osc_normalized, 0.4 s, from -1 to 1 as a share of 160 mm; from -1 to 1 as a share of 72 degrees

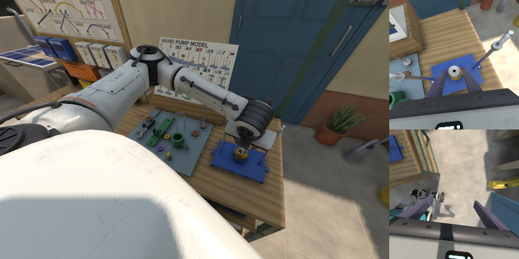R 337 -381 367, 0 0 -100, 0 -100 0, 128. L 501 151 135, 49 11 -87, 21 -98 0, 50. Base. Head 45 46. Camera 127 57 551, 50 49 -71, 70 -71 0

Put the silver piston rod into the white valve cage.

[0.000, 0.000, 0.000, 0.000, 0.000, 0.000, -1.00, 0.250, 0.139, 0.403, 0.000, 0.000, 0.000, 0.22, 0.000, 0.000, 0.000, 0.000, 0.000]
